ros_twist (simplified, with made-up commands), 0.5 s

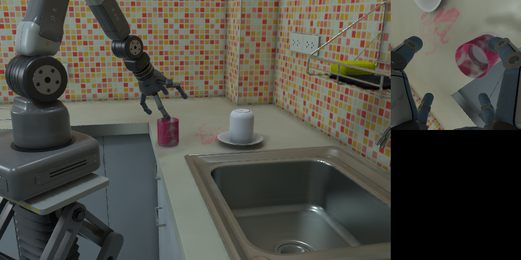R 415 -60 1020, 60 -9 -79, -43 80 -42, 109, tips 0 -62 123, 61 0 124, 0 60 124, -60 0 123. Camera -500 -793 1287, 79 54 -29, 56 -83 1

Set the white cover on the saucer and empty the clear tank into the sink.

twist: {linear: {x: -0.006, y: 0.008, z: -0.003}, angular: {x: -0.02, y: 0.00, z: 0.04}}
gripper: {position: 0.112}
thumb: {thumb_x: 0.000, thumb_y: 0.000, thumb_z: 0.000}
index: {index_x: 0.000, index_y: 0.000, index_z: 0.000}
middle: {middle_x: 0.000, middle_y: 0.000, middle_z: 0.000}
ring: {ring_x: 0.000, ring_y: 0.000, ring_z: 0.000}
